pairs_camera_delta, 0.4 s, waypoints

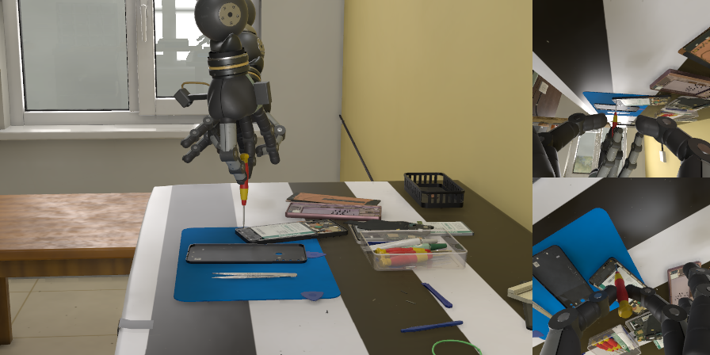R -34 -11 1180, 13 95 27, 33 -30 89, 5, tips 0 -12 144, 23 78 145, 0 11 146, -23 78 145. L -34 -39 1350, 3 85 -53, 100 -1 5, 29, tips 0 24 129, 23 -102 129, 0 -23 131, -23 -103 129. Base. Camera 1051, 0 -97 -22

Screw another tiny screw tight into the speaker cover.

R: position x=+0 y=-5 z=-1 rotation rx=+0.0 ry=-25.1 rz=-5.6 grip=-5 thumb thumb_x=+0 thumb_y=+18 thumb_z=-9 index index_x=+0 index_y=+0 index_z=+0 middle middle_x=+0 middle_y=-31 middle_z=-18 ring ring_x=+0 ring_y=+0 ring_z=+0 | L: position x=+0 y=+0 z=+0 rotation rx=+0.1 ry=+0.0 rz=+0.0 thumb thumb_x=+0 thumb_y=+0 thumb_z=+0 index index_x=+0 index_y=+1 index_z=+1 middle middle_x=+0 middle_y=+0 middle_z=+0 ring ring_x=+0 ring_y=+0 ring_z=+0 | base forward=+0 left=+0 turn_left=+0.0
